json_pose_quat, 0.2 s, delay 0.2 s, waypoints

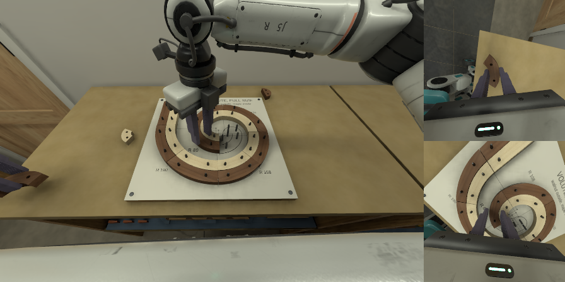R 398 17 58, -1 0 -100, 70 -71 -1, 35. L 282 434 65, 1 -1 -100, 95 32 1, 29. Base. Head -2 53. Camera 144 -2 365, 60 -2 -80, -4 -100 0
{"right": {"position": [0.398, 0.017, 0.058], "rotation": [0.003, -0.926, -0.379, 0.003], "gripper": 0.035}, "left": {"position": [0.282, 0.434, 0.065], "rotation": [0.006, 0.583, 0.812, -0.001], "gripper": 0.029}, "base": [0.000, 0.000, 0.000], "head": [-0.035, 0.924]}

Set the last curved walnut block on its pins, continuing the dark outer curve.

{"right": {"position": [0.412, 0.002, 0.080], "gripper": 0.043}, "left": {"position": [0.300, 0.355, 0.090], "rotation": [0.001, 0.741, 0.672, -0.002], "gripper": 0.018}, "head": [-0.045, 0.918]}
